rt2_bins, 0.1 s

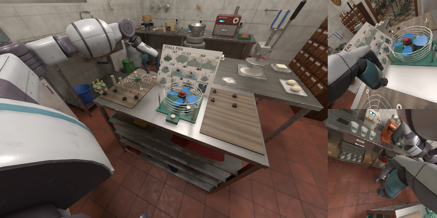R 620 -439 284, 0 0 -100, -100 9 0, 36, tips 21 30 153, 30 86 155, 6 86 155. L 654 605 168, 2 -1 -100, -83 56 -2, 18, tips 21 -32 153, 23 -85 154, 9 -54 93. Base. Head 45 45. Camera 215 58 496, 50 50 -70, 71 -71 0

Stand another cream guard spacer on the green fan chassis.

0 128 128 128 128 128 128 179 128 128 128 128 128 128 128 128 128 117 142 129 128 129 131 217 128 128 128 128 128 128 128 128 128 128 128 128 128 128
